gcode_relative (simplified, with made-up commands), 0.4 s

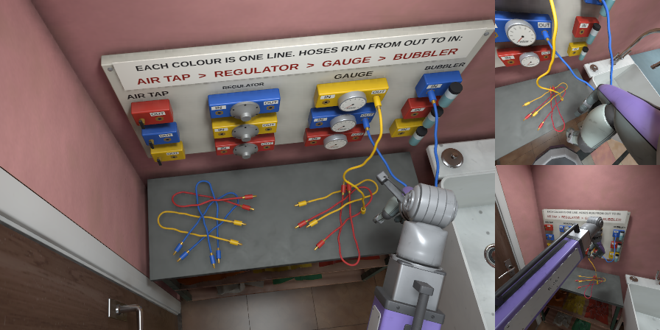R 532 -233 342, -4 41 -91, 44 -81 -39, 10, tips 15 27 122, 15 67 123, 6 36 87, -9 32 78, -18 32 70. Base. Camera 327 128 1277, 38 -9 -92, -24 -97 0

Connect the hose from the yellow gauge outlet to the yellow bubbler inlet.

G91 G1 X-5.4 Y-4.8 Z-16.5 A8.3 B0.2 C-14.4 S9.8
